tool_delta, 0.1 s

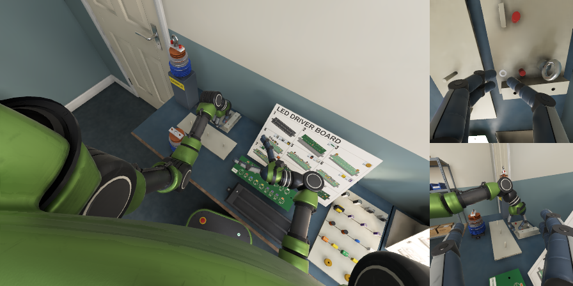R 139 627 295, -62 0 78, 78 0 62, 126, tips 0 -75 146, 12 74 147, -12 74 147. L 35 807 543, -3 100 -3, 79 4 61, 18, tips 0 18 146, 12 -17 147, -12 -17 147. Camera 848, 0 89 46, 100 0 0

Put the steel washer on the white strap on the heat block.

R500500500t500500500i500500500m500500500 L500501521500500500501t500501499i500500500m500499500
